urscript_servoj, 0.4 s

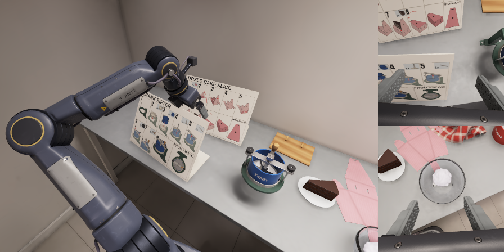R joints 10 -12 3 112 150 -50 19, 402 -353 305, 46 -16 -87, -30 -95 1, 69. L joints 84 33 114 95 124 -78 14, 461 329 355, 49 -9 -87, -18 -98 0, 110. Torso joints 581. Base. Head 35 42. Camera 40 49 722, 61 43 -67, 57 -82 0
servoj([0.1700, -0.2030, 0.0549, 1.9597, 2.6190, -0.8696, 0.3371]) # right
rq_move(94) # right
servoj([1.4694, 0.5759, 1.9839, 1.6567, 2.1663, -1.3667, 0.2406]) # left
rq_move(0) # left
set_torso([0.581])
set_base([0.000, 0.000, 0.0000])
set_head([0.6120, 0.7315])

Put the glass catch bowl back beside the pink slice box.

servoj([0.1767, -0.2173, 0.0733, 1.9525, 2.6051, -0.8822, 0.4163]) # right
set_base([0.000, 0.000, 0.0001])
